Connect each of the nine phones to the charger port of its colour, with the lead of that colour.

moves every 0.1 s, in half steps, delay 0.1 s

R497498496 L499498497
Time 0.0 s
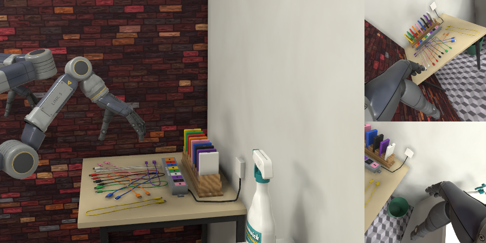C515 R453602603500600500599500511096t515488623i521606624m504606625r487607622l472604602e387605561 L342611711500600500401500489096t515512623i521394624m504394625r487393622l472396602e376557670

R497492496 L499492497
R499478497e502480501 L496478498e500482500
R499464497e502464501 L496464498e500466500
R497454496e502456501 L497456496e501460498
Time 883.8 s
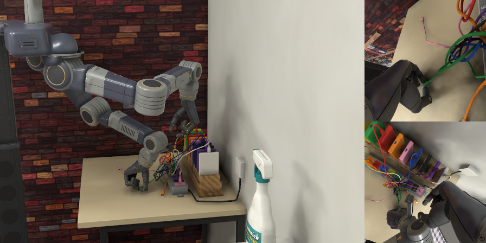C515 R492622681434575498575566510009t515529624i515564625m506544575r490540566l478539559e474573607 L457682682501599486573490433002t517466606i518443607m506456574r490460566l479461559e414609708

Lt500497500i500504500
Lt500500499i500501500
Lt501498498i501502499m500500498r500500498l500500499
Lt501496497i501504498m500500497r500500497l500500497
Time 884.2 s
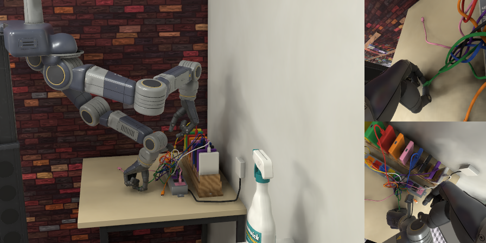C515 R492622681434575498575566510009t515529624i515564625m506544575r490540566l478539559e474573607 L457682682501599486573490433000t517464607i519445608m506456574r490460566l479461559e414609708

Lm500500497l501500497
Lm500500497r500500497
L499502502500502500500i500504499m500500497r500500497l501499498
L499502502500514500500m500500497l500500498
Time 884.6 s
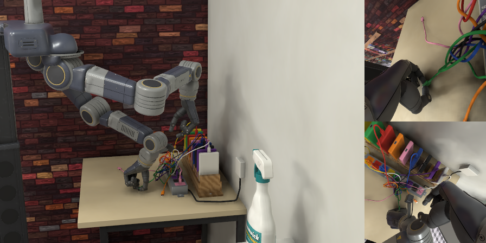C515 R492622681434575498575566510009t515529624i515564625m506544575r490540566l478539559e474573607 L457682682501599486573490433000t517464605i519446607m506456571r491460563l479461556e414609708

L499500502500528500500t501496499m500500497r500500497l500500498
L497500501503534495500m500500497l500500498
L496500503505534489500t501495498i501504498m500500497r499500497l500499498
L496500503510534485500
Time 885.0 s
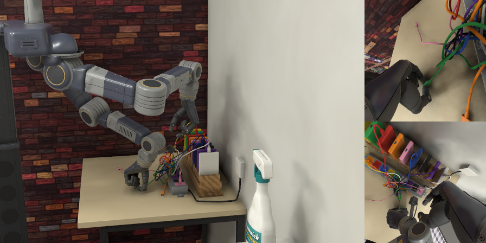C515 R492622681434575498575566510009t515529624i515564625m506544575r490540566l478539559e474573607 L457682682500599487561490421000t518464606i519446607m506456567r491460559l479460554e413610708

L496500503511532481500i501505498m500500497r500499498l500499498
L496500500510530478500
L496500500509526476500
L496500503509524476500m500499499r499499499l500499499
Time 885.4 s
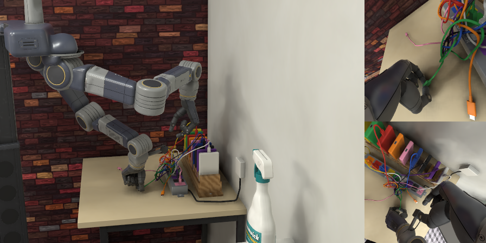C515 R492622681434575498575566510009t515529624i515564625m506544575r490540566l478539559e474573607 L457682682510599493539490409000t518464606i519446608m506456563r490459557l479459552e407616712

L496500503509520476500
L497500501508512475500
L497500501506504478500t500495498i501505497r500498499
L497500501503500488500
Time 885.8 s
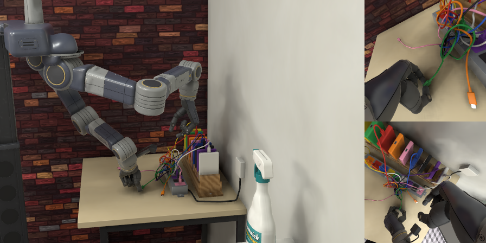C515 R492622681434575498575566510009t515529624i515564625m506544575r490540566l478539559e474573607 L458682683528596497524490403000t518464606i519446608m506455562r490458556l478458551e402620716

hold
hold
Rt500495500i500506500 L497502501
L497504501i501506497
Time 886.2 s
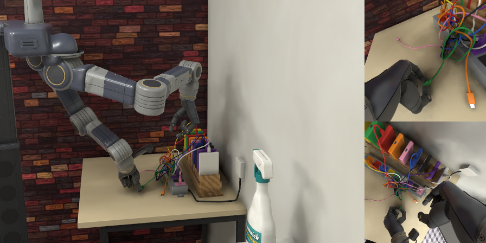C515 R492622681434575498575566510009t515529624i515564625m506544575r490540566l478539559e474573607 L458682683533595499523491403000t518464606i519446608m506455562r490457556l478458551e401621716

hold
hold
L497498501
L497492501
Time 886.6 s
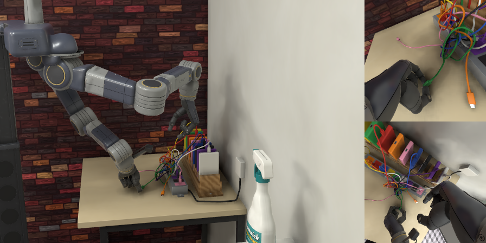C515 R492622681434575498575566510017t515525624i515569625m506544575r490540566l478539559e474573607 L458682683533595499523491403000t518464606i519446607m506455562r490457556l478458551e401621716

L497486501501500498500
L497480501
L497474501
R496500498 L500466500
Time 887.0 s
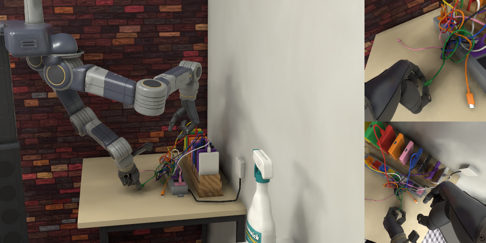C515 R492622681434575498575566510017t515525624i515569625m506544575r490540566l478539559e474573607 L458680683533594499523491403000t517464606i519447608m506455562r490457556l478458551e401621717

R494508484507496495500 L504456495497506496500
R489520462516490490500 L510450489495514491500
R484534432527480486500 L518448482490530480500
R479544414533476482500e407558389 L525450475483546472500
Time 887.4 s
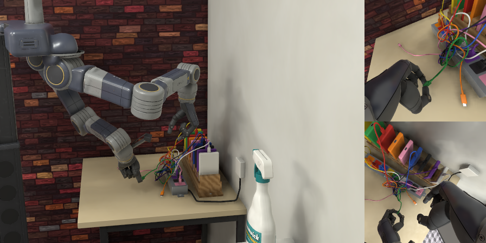C515 R492625677437578500577562516017t515525624i515569625m506544575r490540566l478539559e471576601 L459671682536593496518488402000t517464606i519447608m506455562r490457556l478458551e401621719

R473546432530480483500e405556410 L530454474479554470500
R473540463523488489500e426548447 L534456476477556474500
R484524488512494494500 L539458479475556477500
R495508497 L542458482475556479500
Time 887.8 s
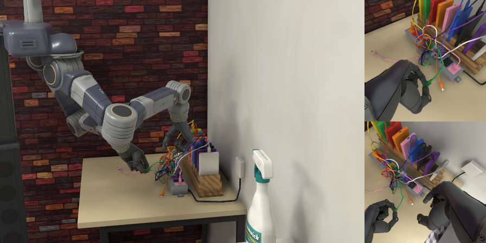C515 R488633663445583508579549538017t515525624i515569625m506544575r490540566l478539559e453588582 L465661675546584471483476404000t517464606i519447608m506455562r490457556l478458551e394626729

L539458483475556477500
R498498499500500500500 L536462486475554475500e456512537
L524470492479544474500
L515480496484530479500
